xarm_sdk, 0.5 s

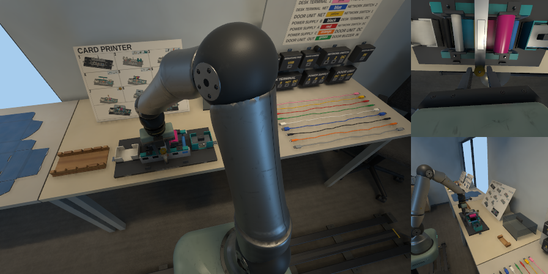R 430 220 110, 0 0 -100, 11 -99 0, 33. Base. Head -11 50. Camera 7 135 671, 62 -13 -77, -20 -98 0
arm.set_servo_cartesian([429.6, 220.2, 109.8, -179.9, 0.1, 6.2])
arm.set_gripper_position(255)
base.move(0.0, 0.0, 0.0)
head.move(-11.5, 50.4)

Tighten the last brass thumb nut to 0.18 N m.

arm.set_servo_cartesian([430.3, 219.5, 110.0, -179.9, 0.0, 65.5])
